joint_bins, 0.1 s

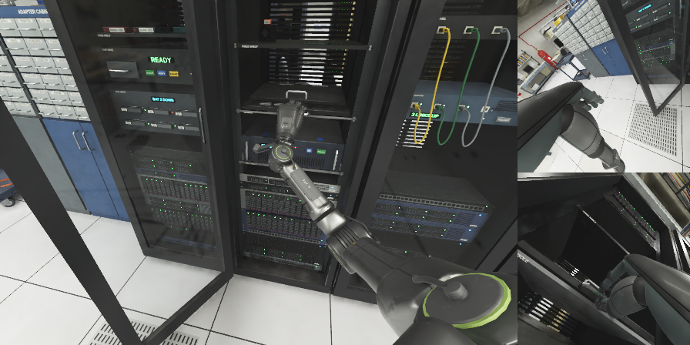R joints 36 34 84 -67 -49 72, 816 -622 1050, 63 -76 -16, 14 -10 99, 3, tips 18 44 149, 25 66 150, 5 65 150, -15 66 145, -33 67 130. L joints 22 135 124 119 -54 37, 444 406 1183, 0 0 -100, -100 0 0, 114, tips 18 13 147, 25 -124 148, 5 -124 149, -15 -125 145, -33 -123 122. Torso joints 580. Camera 130 -48 1331, 72 -45 -53, -53 -85 0

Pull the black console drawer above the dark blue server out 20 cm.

128 128 129 128 128 127 0 128 126 127 128 128 128 128 129 127 128 126 127 128 128 128 128 128 128 128 128 128 255 128 128 128 128 128 128 128 128 128 128 128 128 128 128 128 128
